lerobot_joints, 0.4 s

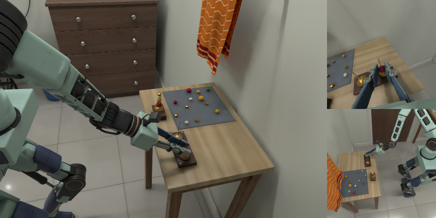R joints 50 50 42 132 6 -47 140, 598 -74 60, 84 -4 -55, -3 -100 1, 22. Torso joints 301. Base. Camera 441 -561 653, 13 75 -65, 99 -13 5
{"j1.pos": 49.7, "j2.pos": 50.1, "j3.pos": 42.4, "j4.pos": 132.3, "j5.pos": 5.8, "j6.pos": -47.4, "j7.pos": 140.3, "grip.pos": 16, "t1.pos": 301.0, "forward.pos": 0.0, "left.pos": 0.0, "turn_left.pos": 0.0}

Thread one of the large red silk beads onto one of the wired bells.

{"j1.pos": 49.7, "j2.pos": 50.1, "j3.pos": 42.4, "j4.pos": 132.3, "j5.pos": 5.9, "j6.pos": -47.4, "j7.pos": 140.3, "grip.pos": 26, "t1.pos": 300.9, "forward.pos": 0.2, "left.pos": -0.1, "turn_left.pos": 0.0}
